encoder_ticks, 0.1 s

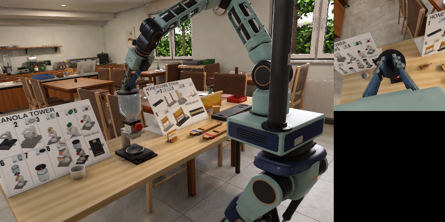R joints 2 29 71 109 101 -59 -85, 471 373 336, 66 10 -75, 16 -99 1, 22. Torso joints 371. Base. Camera -481 808 490, 81 -53 -26, -56 -82 -6
2075,2383,2853,3293,3201,1377,1083,22,371,0,0,2048

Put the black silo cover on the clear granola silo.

2075,2383,2853,3293,3201,1378,1083,43,371,0,0,2048
